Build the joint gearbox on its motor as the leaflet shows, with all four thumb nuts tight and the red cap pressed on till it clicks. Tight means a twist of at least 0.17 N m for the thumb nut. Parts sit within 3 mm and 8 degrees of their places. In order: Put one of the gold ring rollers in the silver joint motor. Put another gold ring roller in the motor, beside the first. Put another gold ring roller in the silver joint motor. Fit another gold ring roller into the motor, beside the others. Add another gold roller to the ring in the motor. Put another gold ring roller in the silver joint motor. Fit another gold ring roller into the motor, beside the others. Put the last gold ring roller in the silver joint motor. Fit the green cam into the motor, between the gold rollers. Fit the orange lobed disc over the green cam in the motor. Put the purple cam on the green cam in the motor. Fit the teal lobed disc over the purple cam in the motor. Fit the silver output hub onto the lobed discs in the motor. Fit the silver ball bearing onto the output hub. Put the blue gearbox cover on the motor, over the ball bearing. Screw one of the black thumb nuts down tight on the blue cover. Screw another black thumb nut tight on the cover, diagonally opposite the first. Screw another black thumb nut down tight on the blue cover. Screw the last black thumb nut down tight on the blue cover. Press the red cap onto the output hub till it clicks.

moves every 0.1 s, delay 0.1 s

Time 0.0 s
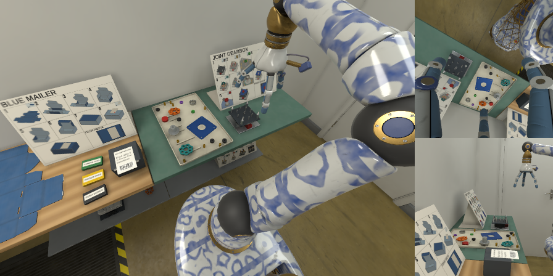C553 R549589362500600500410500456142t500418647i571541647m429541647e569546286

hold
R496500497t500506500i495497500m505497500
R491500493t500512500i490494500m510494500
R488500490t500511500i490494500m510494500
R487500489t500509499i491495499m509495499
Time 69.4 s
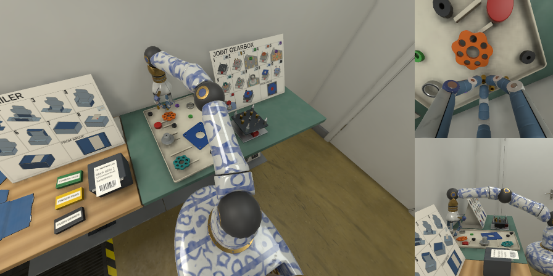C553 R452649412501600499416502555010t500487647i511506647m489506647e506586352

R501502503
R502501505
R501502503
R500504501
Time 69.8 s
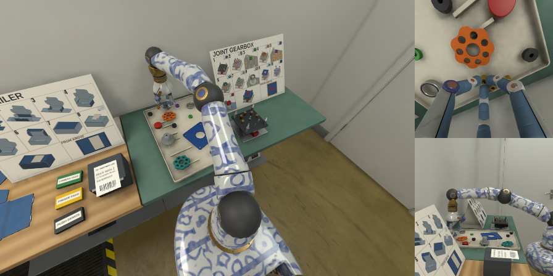C553 R453650413501600499416501555010t500487647i511506647m489506647e506588352

R500504500
hold
hold
Rm500500499
Rt500503500i499500500m503498500
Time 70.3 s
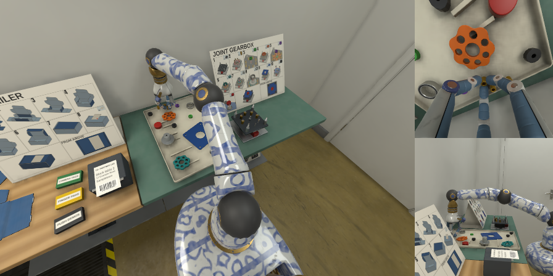C553 R453651413501600499416502555011t500487647i512506647m489507647e506588352

Rt500501500m505497500
Rm501499499
Rt500504498i494496497m504497497
Rt500506497i493496496m505497496
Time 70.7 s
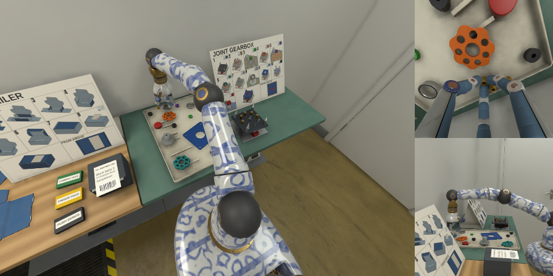C553 R453651413501600499416501555009t500487647i511506647m490506647e506588352

Rm506497497
R500499500t500504498i495497498m504498498
R500494500i496497498
R501487500
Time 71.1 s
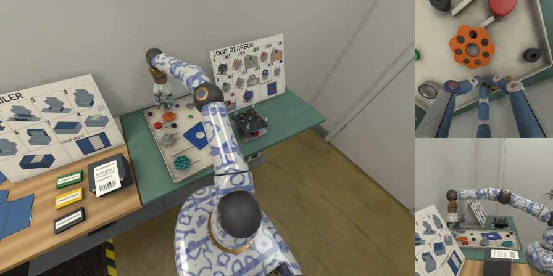C553 R453650413501600499416501555008t500488647i511506647m490506647e506588352

R504477498500501500500
R509470496500502500500
R522473491500504500500
R535481486500505500500
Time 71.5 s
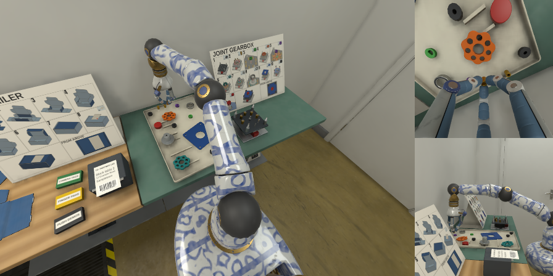C553 R456640412501600499418501557008t500488647i511506647m490506647e507584351

R543486482500506500500
R546488480500507500500i495496497m505498497
R546489479499508500500t500505498i494496497m506497497
R547489480498509500500e539473476
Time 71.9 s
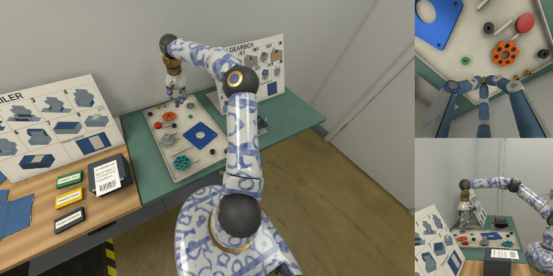C553 R477634403501600500425500566008t500488647i511506647m490506646e532567343

R547489480499509500500
R548489480499509500500
R548489480499509500500
R547489480498509500500
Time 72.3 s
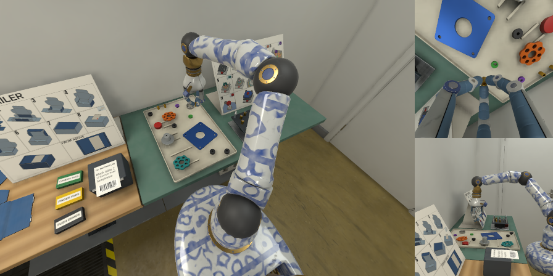C553 R497629395500600500434500575008t500488647i511506647m490506646e547557330

R546489480498509500500
R547489480499509500500
R547489480499509499500
R547490480499509499500
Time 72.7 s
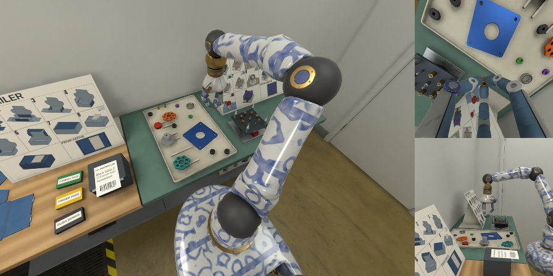C553 R515625387500600500444500583008t500488647i511506647m490506646e555551319

R547492480499509500500e510487465
R548493480499508500500
R547495480499507500500
R544499481499507500500
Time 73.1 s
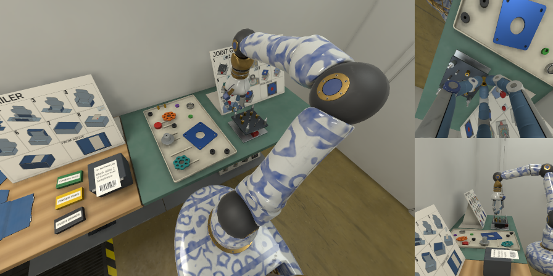C553 R538621377499600500456500590008t500488647i511506647m490506646e561544300

R537506484499506499500
R527512489500504499500
R516513494500503499500t500504498m505498498
R507511497i495497497m504498498
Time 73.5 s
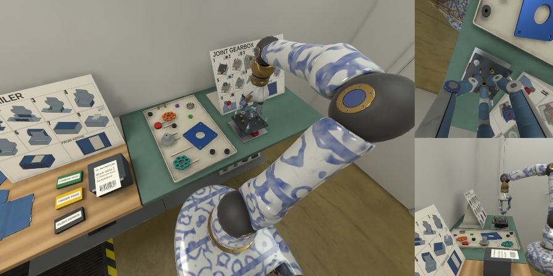C553 R550624372499600500462500592008t500488647i511506647m490506646e563544294

R502506499
hold
Rt500503499
hold
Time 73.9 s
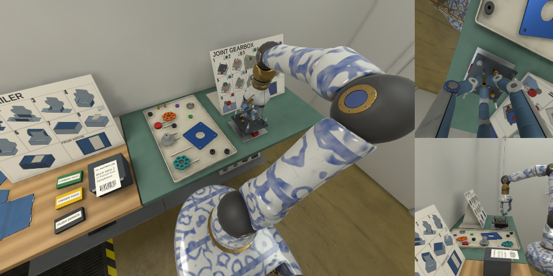C553 R551627372500600500463500593008t500488647i511506646m490506647e564544294

hold
hold
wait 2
R500502499
R500504499
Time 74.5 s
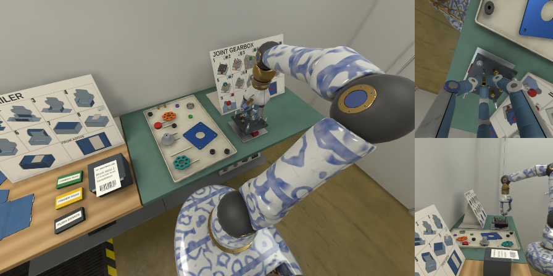C553 R551627371500600500463500593008t500488647i511506646m490506647e564544294

R500506499
R500508500
R500509500
R500509500
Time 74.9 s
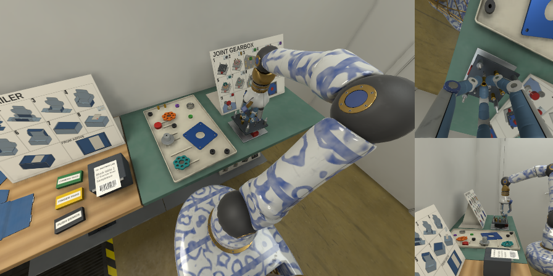C553 R551630371500600499463501593008t500488647i511506646m490506647e565545294

R500508500
R500507500
R500508500
R500508500500500501500
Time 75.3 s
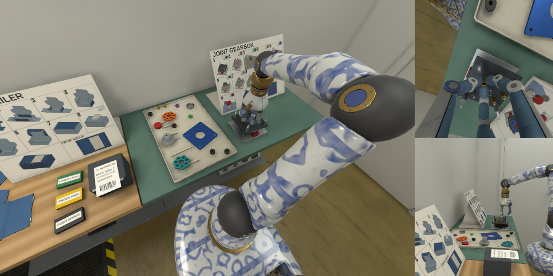C553 R551634371500600499463501593008t500488647i511506646m490506647e565545295

R500508500
R500508500500500500500
R500507500
R500505500
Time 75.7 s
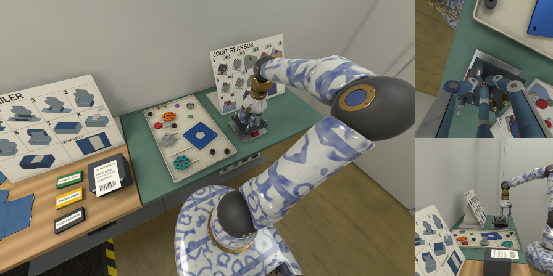C553 R551637371499600499462500593008t500488647i511506646m490506647e567547296

Rt500504498i496497498m504497498
hold
hold
Rt500502499i498498499m502499499
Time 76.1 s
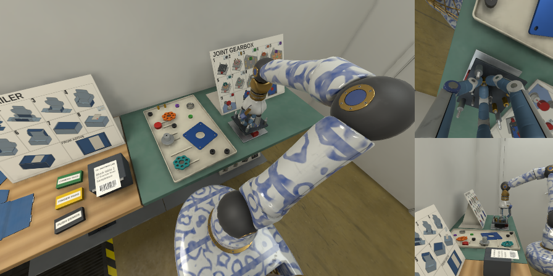C553 R551638371499600499463500593008t500488647i511506646m490506647e567547297

Rt500499500i499500500m501500500
Ri501500500m499501500
Rt500498500i501501500m499501500
Rt500498500i502501500m498501500
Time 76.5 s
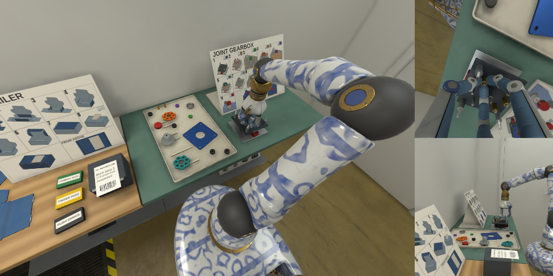C553 R551638371499600499463500593010t500487647i512507647m489507647e567547297

Rt500497500i503501500m498501500
Ri502501500
hold
R500497500
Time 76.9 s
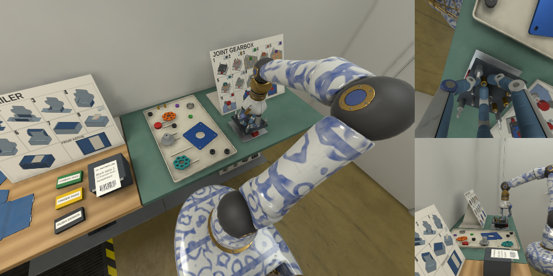C553 R551638371499600499463500593015t500484647i514508647m487508647e567547297

R500493500
R500488500
R500485500
R500484500
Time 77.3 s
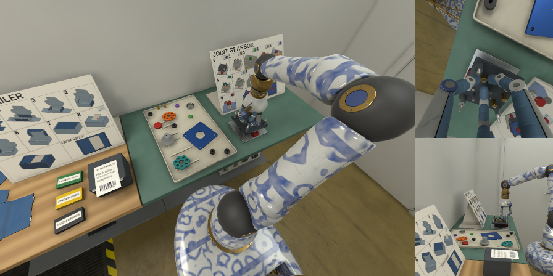C553 R551634371499600500463500593016t500484647i514508647m487508647e566546296

R500484500
R500488500
R500494500
hold
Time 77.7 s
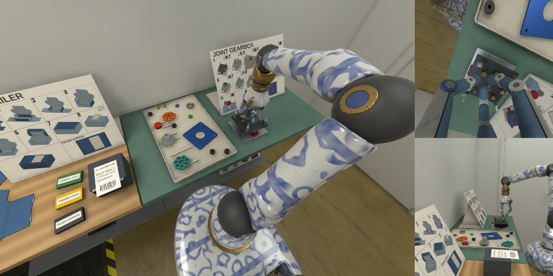C553 R551628371499600500463500593016t500484647i514508647m487508647e565545294

hold
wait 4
R498493501t500503499i497498499m503498499
R494487503t500509496i489494494m511494494
R482486508500499500500t500503499i497498499m503498499
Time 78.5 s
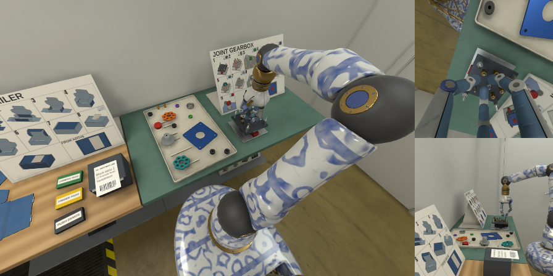C553 R550627371499600499463500593015t500484647i514508647m487508647e564544294

R469489513501498500500t500507497i491495495m509495495
R458494518t500497502i503502503m496502503
R453499521501498501500t500502500i497499499m503498499
R451504522501498501500t500497502i504503503m496503503
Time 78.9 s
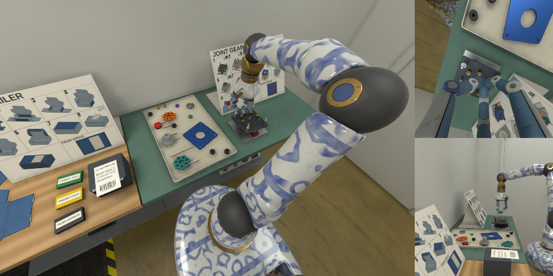C553 R536623378500600500461500592003t500489645i508504645m492504645e559545303

R451507521501498501500
R450508521502497501500
R451510522502497501500m498501500
R451511522502498501500
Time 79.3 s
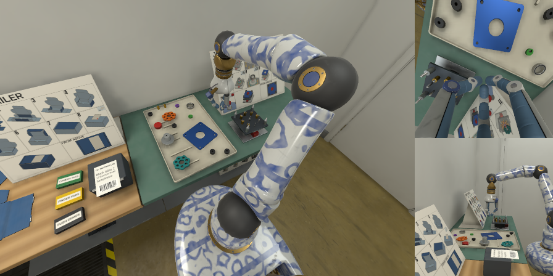C553 R517625386499600501458499591008t500488646i511506647m490506647e555548315

R452511522502498501500
R452511522503497501500
R451511522503497501500
R452511521502497501500
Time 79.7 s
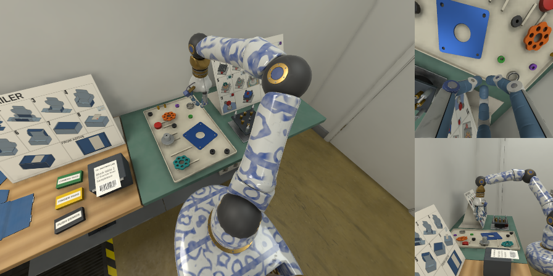C553 R495630396499600503454497589009t500488647i511507647m489507646e545556330

R451511522502497501500
R452511522502498501500
R452511522502498501500
R452511522503498501500
